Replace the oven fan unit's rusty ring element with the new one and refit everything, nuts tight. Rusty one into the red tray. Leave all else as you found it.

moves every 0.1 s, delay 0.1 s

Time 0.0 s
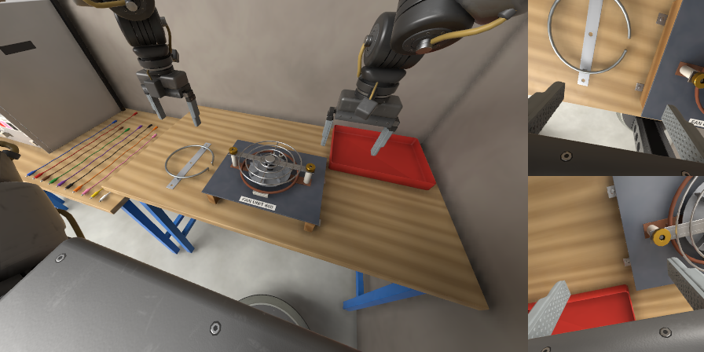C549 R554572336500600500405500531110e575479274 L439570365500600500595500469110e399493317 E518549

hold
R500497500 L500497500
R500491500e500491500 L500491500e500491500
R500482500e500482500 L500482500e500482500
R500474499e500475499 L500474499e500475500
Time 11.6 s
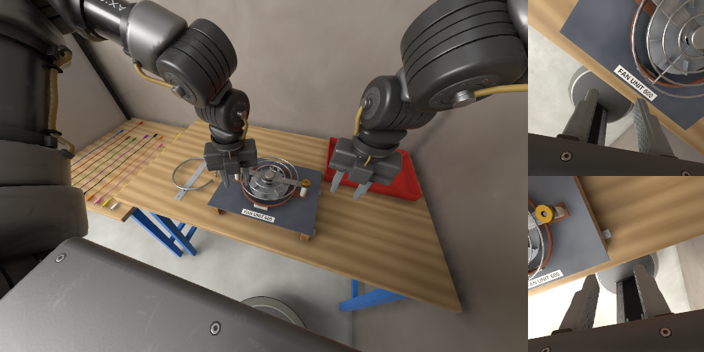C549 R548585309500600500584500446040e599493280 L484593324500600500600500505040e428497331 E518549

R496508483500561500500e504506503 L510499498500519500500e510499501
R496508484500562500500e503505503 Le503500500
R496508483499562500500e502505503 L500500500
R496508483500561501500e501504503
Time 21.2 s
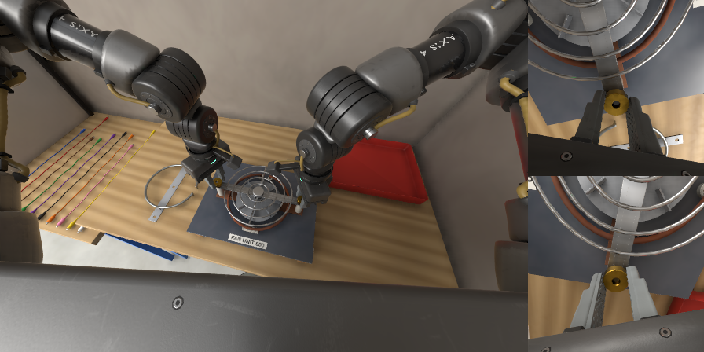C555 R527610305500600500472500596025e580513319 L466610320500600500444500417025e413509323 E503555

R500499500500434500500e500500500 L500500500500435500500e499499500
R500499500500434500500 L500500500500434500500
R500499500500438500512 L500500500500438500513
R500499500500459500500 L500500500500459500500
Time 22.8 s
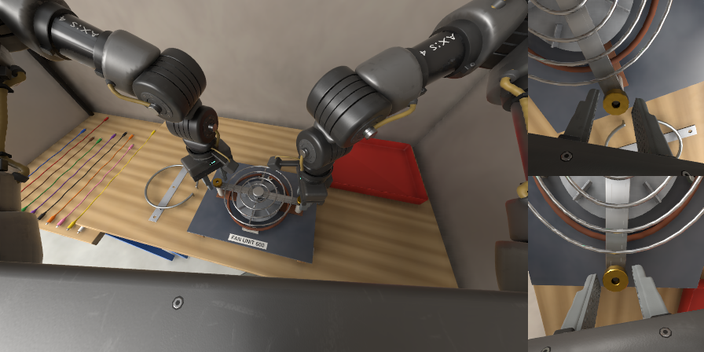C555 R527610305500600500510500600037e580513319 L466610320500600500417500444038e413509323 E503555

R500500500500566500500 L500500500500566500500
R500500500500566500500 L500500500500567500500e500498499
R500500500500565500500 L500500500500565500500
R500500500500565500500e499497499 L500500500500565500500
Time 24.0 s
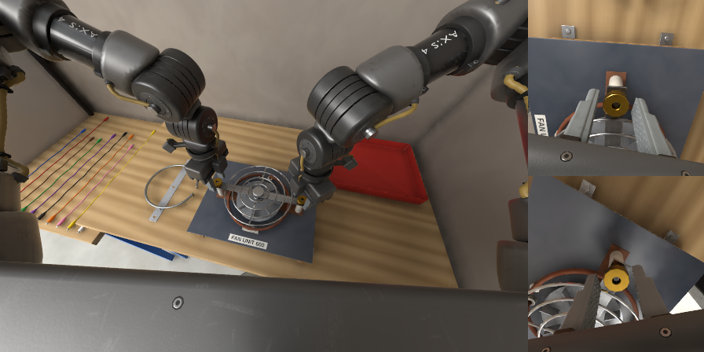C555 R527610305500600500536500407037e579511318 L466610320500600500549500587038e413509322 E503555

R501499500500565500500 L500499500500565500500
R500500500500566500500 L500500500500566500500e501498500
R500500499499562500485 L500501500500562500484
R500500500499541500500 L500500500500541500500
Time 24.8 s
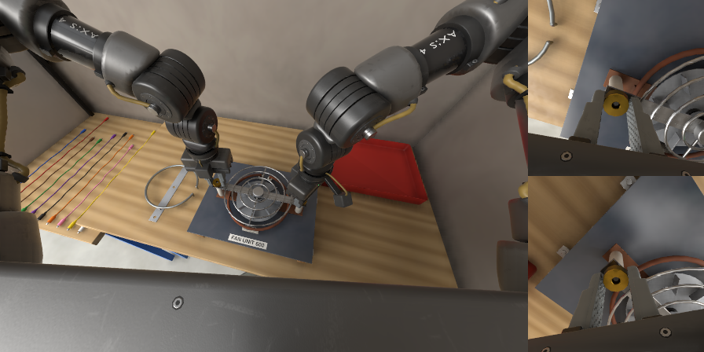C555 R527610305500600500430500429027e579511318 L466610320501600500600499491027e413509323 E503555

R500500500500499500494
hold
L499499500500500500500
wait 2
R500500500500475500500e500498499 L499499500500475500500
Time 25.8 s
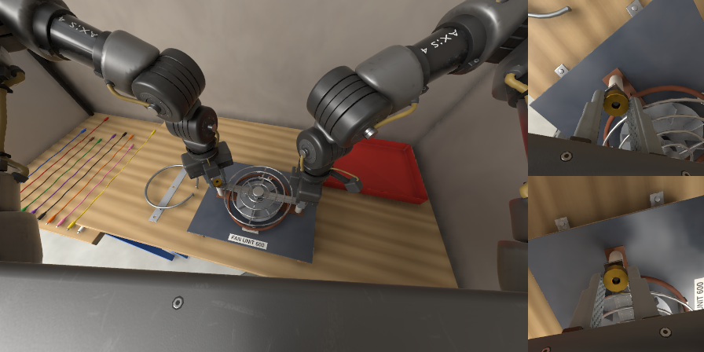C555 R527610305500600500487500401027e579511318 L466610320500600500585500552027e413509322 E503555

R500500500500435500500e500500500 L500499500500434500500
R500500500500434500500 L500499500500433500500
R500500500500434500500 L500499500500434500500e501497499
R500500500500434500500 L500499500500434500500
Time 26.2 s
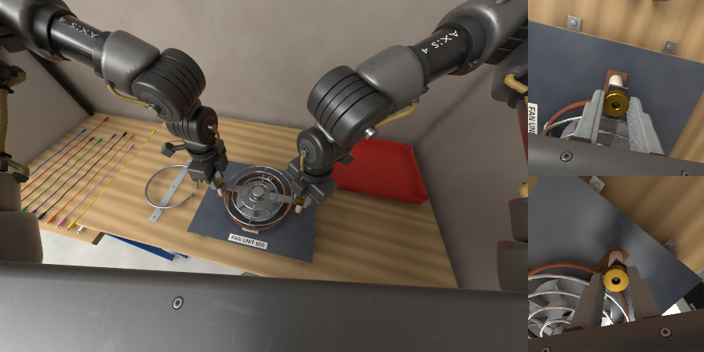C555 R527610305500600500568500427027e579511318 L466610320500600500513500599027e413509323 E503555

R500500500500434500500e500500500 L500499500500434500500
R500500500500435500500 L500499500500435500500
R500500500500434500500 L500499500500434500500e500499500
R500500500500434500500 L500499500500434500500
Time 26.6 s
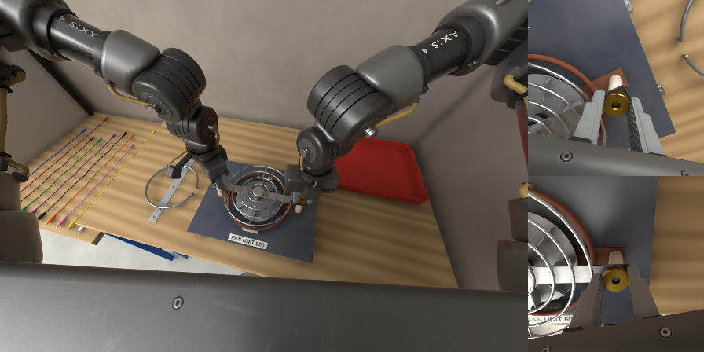C555 R527609305500600500600500507027e579511319 L466610320500600500431500572027e413509323 E503555

R500500500500434500500 L500499500500434500500
R500500500500434500500e500500500 L499499500500434500500e499499499
R500500500500435500500 L499499500500435500500
R500500500500434500500 L499499500500434500500
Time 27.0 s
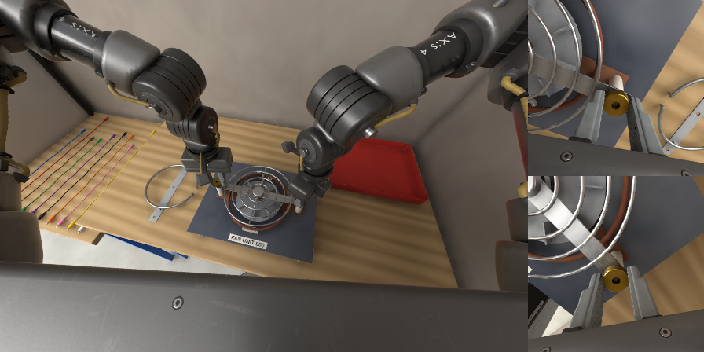C555 R527609305500600500557500582027e579512319 L466610320500600500400500492027e413509323 E503555

R500500500500434500500e501501500 L499499500500434500500e500499499
R500500500500434500500 L499499500500433500500
R500500500500434500500 L499499500501434500500
R500500500500434500500e501500500 L499499500500434500500e500498500
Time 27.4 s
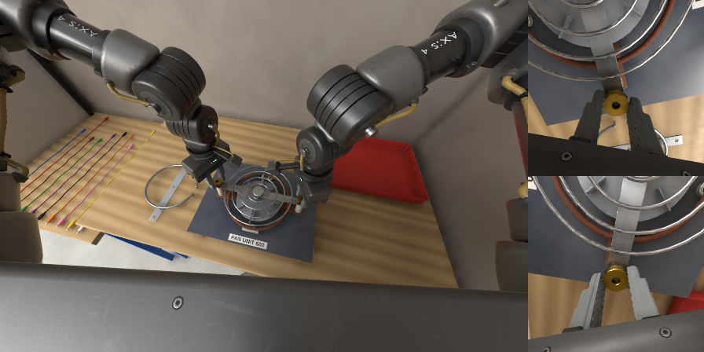C555 R527609305500600500472500596027e579512319 L466610320500600500444500417027e413509323 E503555

R500500500500434500500 L499499500500434500500
R500500500500435500500 L499499500500435500500
R500500500500438500511 L499499500500438500511e501499499
R500500500500459500500 L499499500500459500500
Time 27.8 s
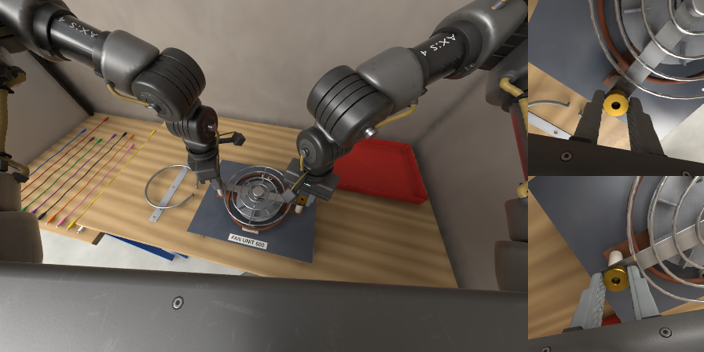C555 R527609305500600500404500529027e580514319 L466610320500600500538500408028e413509323 E503555

R500500500500482500500
hold
R500500500500504500500 L500500499500504500500
R500500500500525500500e499497499 L500500500500525500500
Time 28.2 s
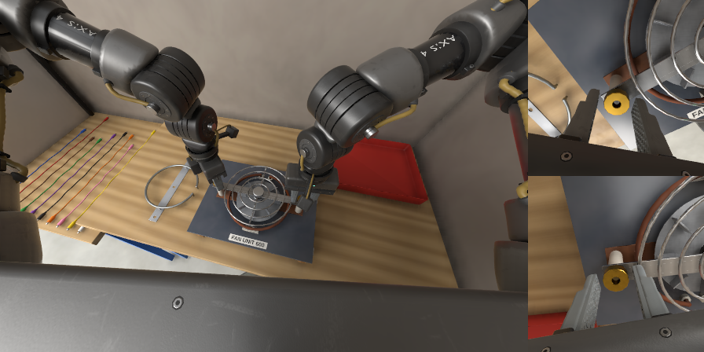C555 R527609305500600500401500514038e580514319 L466610320500600500552500415038e413509322 E503555

R500500500500548500500 L500500500500548500500
R500499499500562500500 L500500500500562501500
R500499499500566500500e500498499 L500500499500566501500e502499500
R500500500500566500500 L501500500500566500500
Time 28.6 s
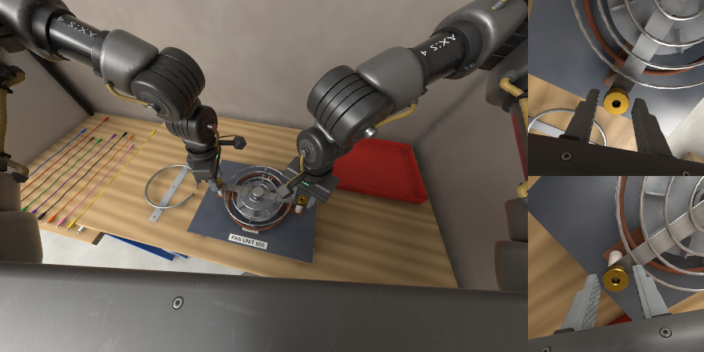C555 R527609305500600500428500570038e580513319 L466610320500600500491500400038e413509323 E503555

R500500500500566500500 L501500500500566500500
R500500500500566500500e500498499 L500500500500566500500e500499500
R500500500500566500500 L500500500500566500500
R500500500500566500500 L500500500500566500500
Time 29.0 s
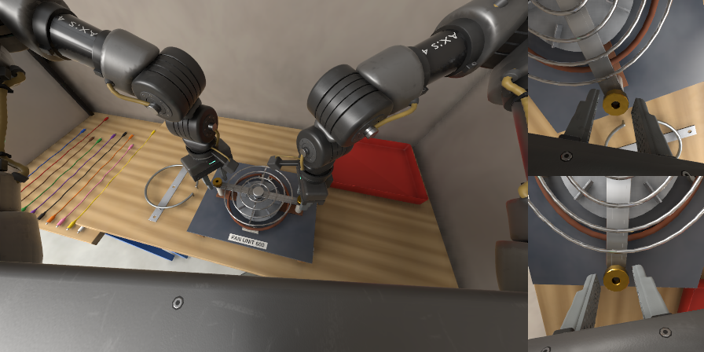C555 R527609305500600500510500600038e580513319 L466610320500600500417500444038e413509322 E503555

R500500500500565500500e499498499 L500500500500565500500e500499500
R500500500500565500500 L500500500500565500500
R500500500500565500500 L500499500500565500500
R500500499500566500500e499498499 L500500499500565500500e500499499
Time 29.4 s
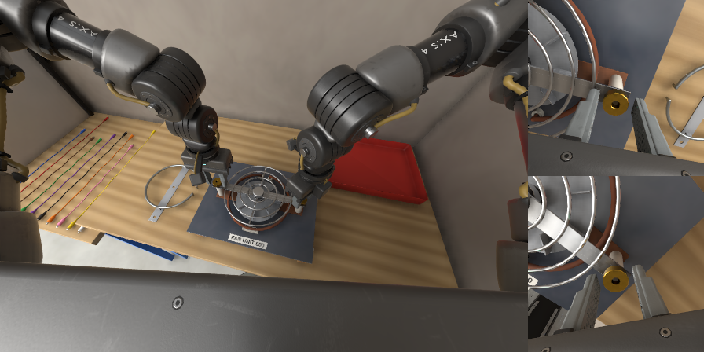C555 R527609305500600500583500555038e580512319 L466610320500600500404500530038e413509322 E503555

R500499500500566500500 L500500500500565500500
R500499500500566500500 L500500500500566500500
R500500500500565500500 L500500500500566500500e499499500
R500500500500565499500 L500500500500566500500
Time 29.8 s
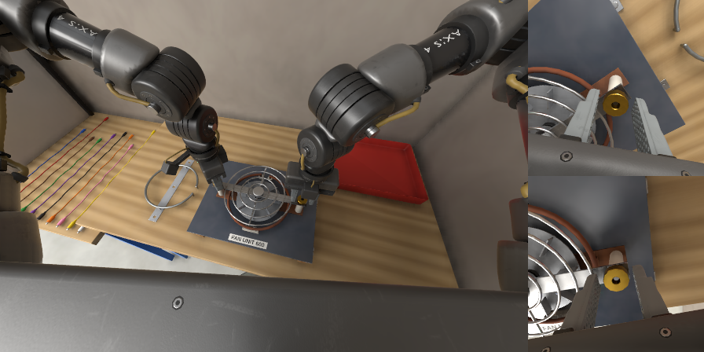C555 R527609305499600500595501470038e580511318 L466610320500600500462500593038e413509323 E503555

R500500500500566499500e498496500 L500499500500566500500
R500500500500566500500 L500500499500566500500
R500500500500565500500 L500500499500565500500e499499500
R500500499500566500500 L500500500500566500500
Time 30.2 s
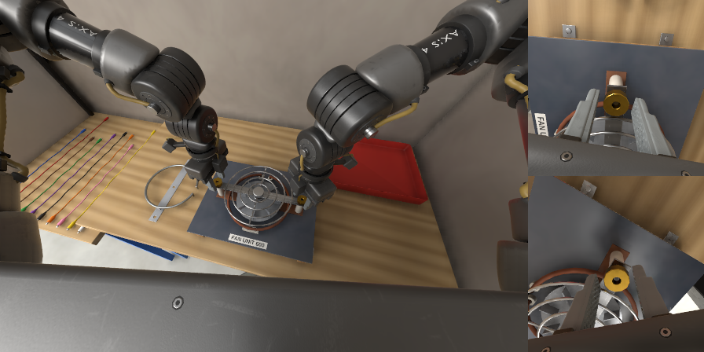C555 R527609305500600500537500407038e579511318 L466610320500600500548500587038e413509322 E503555

R500500500500566500500e498496498 L500499500500566500500e501497499
R500500500500566500500 L500500500500566500500
R500500500500562500484 L500500500500562500484
R500500499500541500500 L500500500500541500500
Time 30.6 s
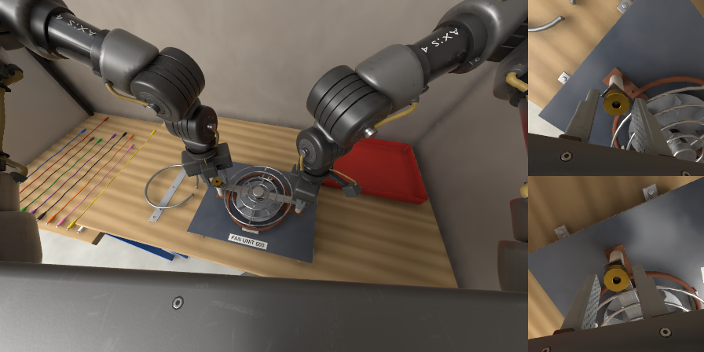C555 R527609305500600500451500413038e579510318 L466610320500600500598500517038e413508322 E503555

R500500500500518500500
hold
R500500500500500500500
R500500500500500500494
L499500500500500500494
hold
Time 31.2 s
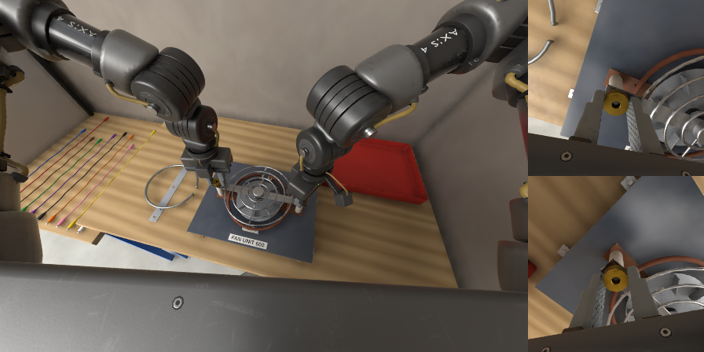C555 R527610305500600500430500428027e579510318 L466610320500600500600500492027e413509322 E503555

hold
R500500500500475500500 L499500500500475500500e502497499
R500499500500451500500 L499500500500451500500
R500499500500436500500e501499499 L499500500500436500500
R500499500500435500500 L499500500500434500500
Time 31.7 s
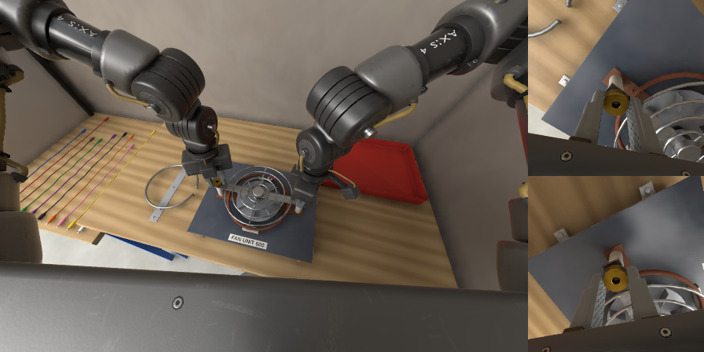C555 R527610305500600500465500406025e579511318 L466610320500600500595500532027e413508322 E503555

R500499500500434500500 L499500500500433500500e501498499
R500499500500434500500 L499500500500434500500
R500499500500435500500e501500500 L500500499500435500500
R500499500500434500500 L500500500500434500500
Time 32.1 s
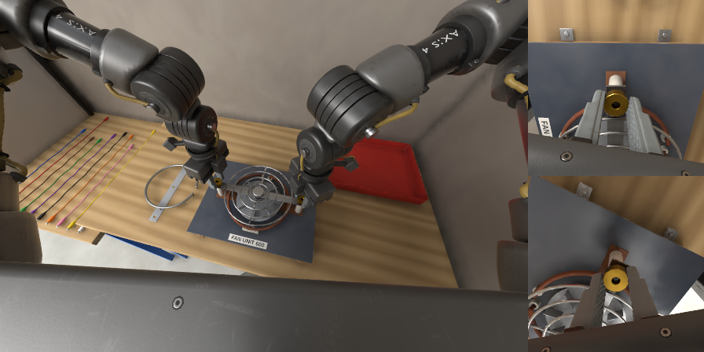C555 R527609305500600500551500414025e579511318 L466610320500600500534500594025e413508322 E503555

R500499500500435500500 L500500500500435500500
R500499500500434500500e500500500 L500500500500434500500e500500500
R500499500500434500500 L500500500500434500500
R500499500500433500500 L500500500500434499500e500498499
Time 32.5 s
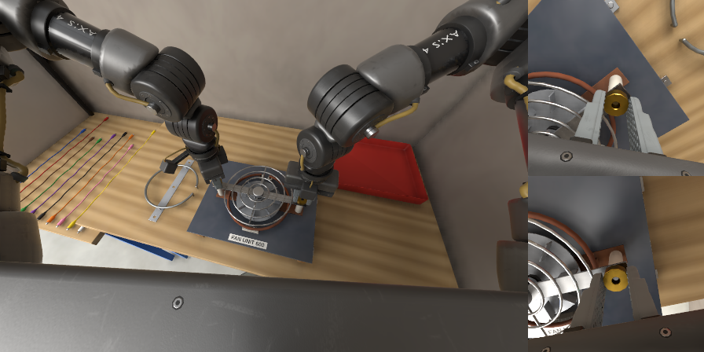C555 R527609305500600500599500485025e579512319 L466610320500600500449500586025e413509322 E503555

R500499500500434500500 L500500500500434499500
R500499500500434500500e500499500 L500500500500434500500
R500499500500434500500 L500500500500434500500
R500499500500435500500 L499500500500435500500e499499500
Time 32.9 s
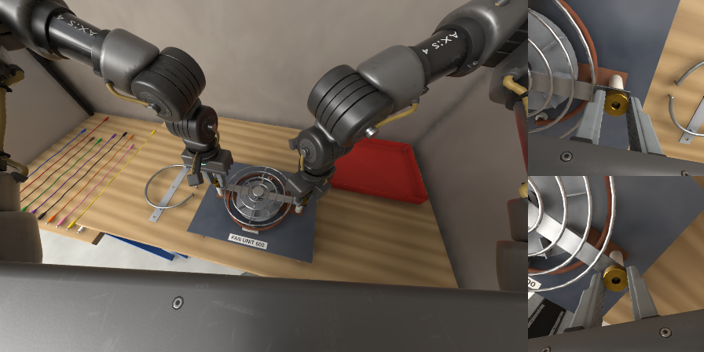C555 R527609305500600500574500568025e580512319 L466610320500600500401500514025e413509322 E503555

R500499500500434500500 L499500500500434500500
R500499500500434500500e500500500 L499500500500434500500
R500499500500434500500 L499500500500434500500
R500499500500434500500 L499500500500434500500e500499499
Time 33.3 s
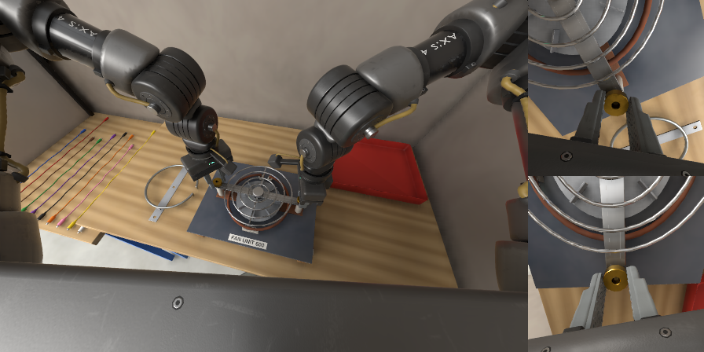C555 R527609305500600500494500600025e580513319 L466610320500600500427500432025e413509322 E503555

R500499500500434500500 L499500500500434500500
R500499500500434500500e500499499 L499500500500433500500
R500499500500434500500 L499500500500434500500
R500499500500438500512 L499500500500438500512e500499500
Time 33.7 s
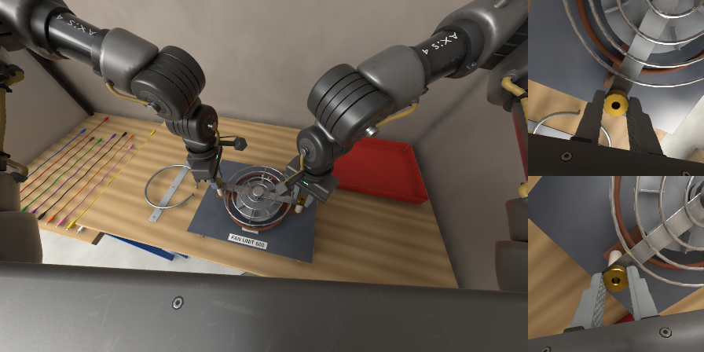C555 R527609305500600500419500558025e580513319 L466609320500600500507500400025e413509322 E503555

R500499500500459500500 L499500500500459500500
R500499500500482500500 L499500500500482500500
hold
R499500499500504500500 L500499500500504500500
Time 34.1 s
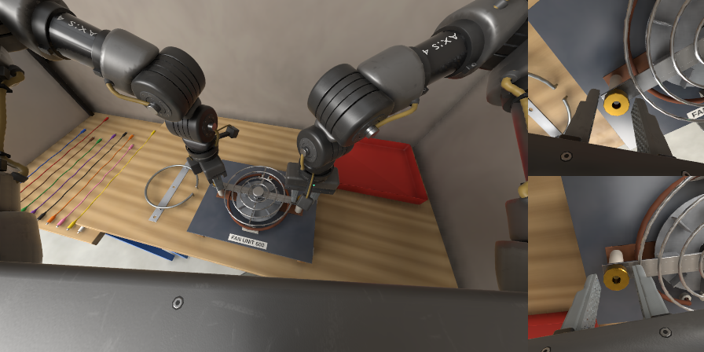C555 R527609305500600500401500514037e580513319 L466610320500600500552500415037e413509322 E503555

R500500499500525500500 L500499499500525500500
R500500499500548500500e499498499 L500500499500548500500
R500500500500562500500 L500500500500562500500
R500500500500566500500 L500500500500566500500e502498499
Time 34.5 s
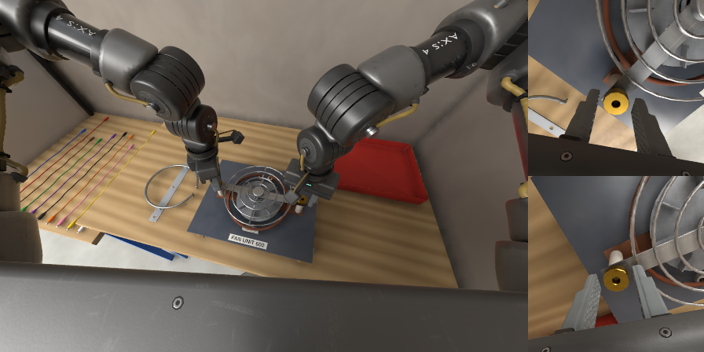C555 R527609305500600500415500553037e580513319 L465609320500600500513500401037e413509322 E503555

R500500500500566500500 L500500500500566500500
R500500500500565500500e499497499 L500500500500565500500
R500500500500565500500 L501500500500565500500
R500500500500566500500 L500499500501566500500e501497499
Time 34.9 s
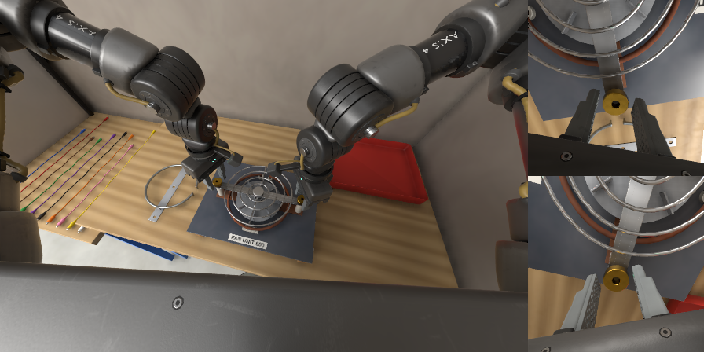C555 R527609305500600500487500599037e580513319 L466609320500600500432500427037e413509322 E503555

R500500500500566500500 L500500500501566500500
R500500500500566500500e499497499 L500500500500566500500
R500500500500566500500 L500500499500566500500
R500500500500566500500 L500500500500566500500e500499499
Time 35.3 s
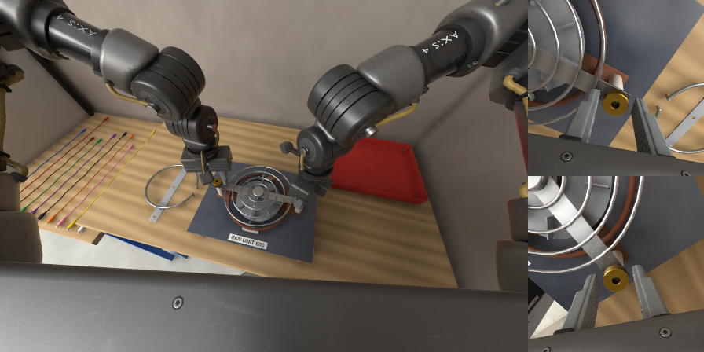C555 R527609305500600500569500572037e580512319 L466610320500600500400500508037e413509322 E503555

R500500500500565500500 L500500500500565500500
R500499500500566500500 L500500500500566500500
R500499500500565500500e498496499 L500499500500565500500e500499500
R500500499500566500500 L500500500500566500500
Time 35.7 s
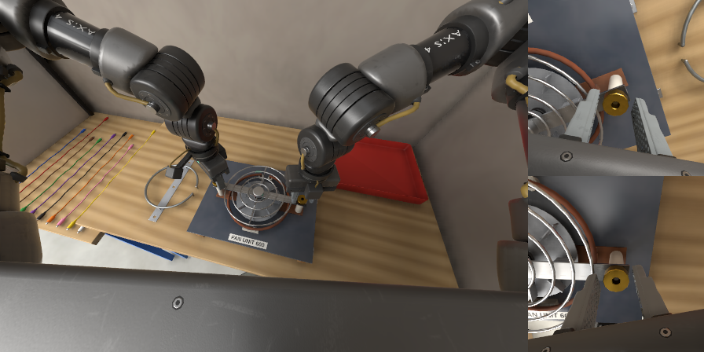C555 R527609305499600500600501492037e580512319 L466609320500600500443500582037e413509322 E503555

R500500499500566499500 L500500500500566500500
R500500499500566499500 L500500499500566500500e500500500
R500500500500566500500 L500499500500566500500
R500500500500565500500e500497498 L500499500500565500500e501498499
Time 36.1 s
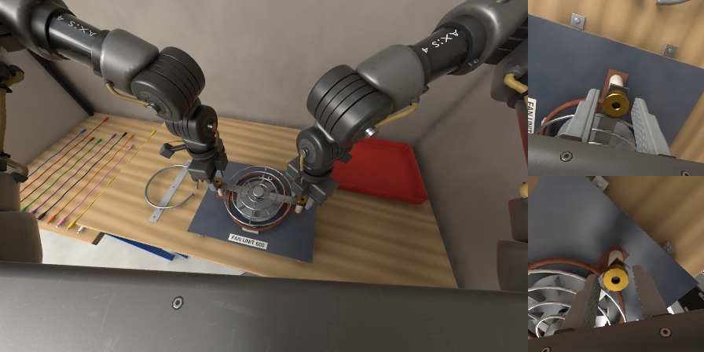C555 R527609305500600500556500417037e579511318 L466610320500600500528500596037e413509322 E503555

R501500500500566500500 L500500500500566500500
R500500500500566500500 L500500500500566500500e501498499
R500500500500566500500 L500500500500566500500
R500500500500561500485e500497499 L500500500500561500485
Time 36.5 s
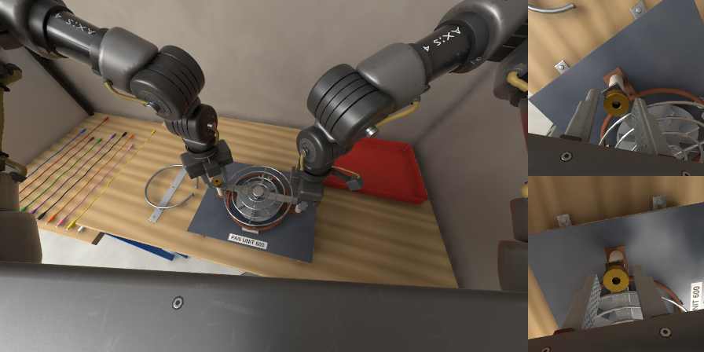C555 R527609305500600500471500404037e579510318 L466609320500600500592500538037e413508322 E503555

R500500500500541500500 L500500500500541500500
R500499500500518500500 L500500499500518500500
hold
hold
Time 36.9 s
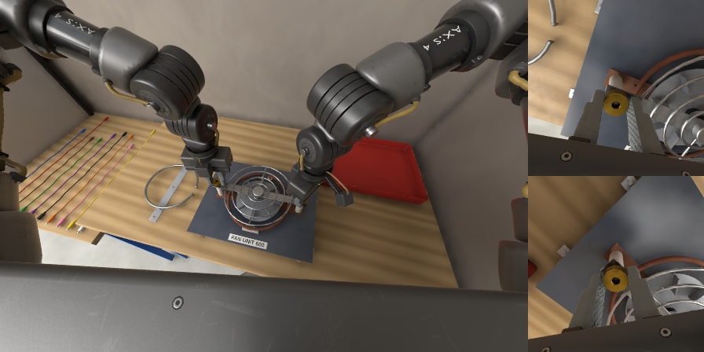C555 R527609305500600500430500428027e578509318 L466609320500600500600500492027e413508322 E503555

R500499500500500500494
L499500499500500500494
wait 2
R500499500500475500500 L499500499500475500500
R500499500500451500500 L499500499500450500500e501499500
R500499500500436500500 L499500499500436500500
R500499500500434500500e501500500 L500500499500434500500
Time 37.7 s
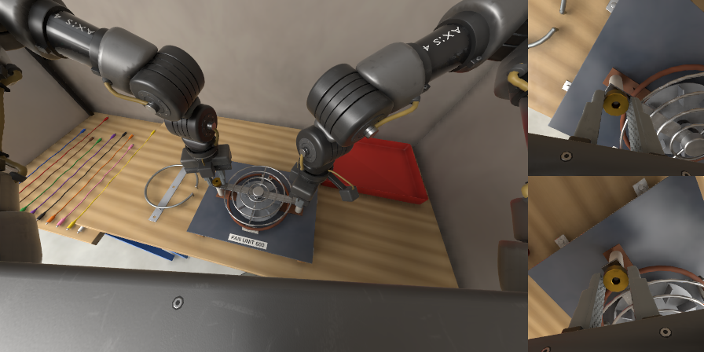C555 R527609305500600500455500411027e579510318 L466609320500600500598500521027e413508322 E503555

R500499500500434500500 L500500499500433500500
R500499500500434500500 L500500499500433500500e500499500
R500499500500435500500 L500500500500434499500
R500499500500434500500e501499500 L500500500500434499500e500499499
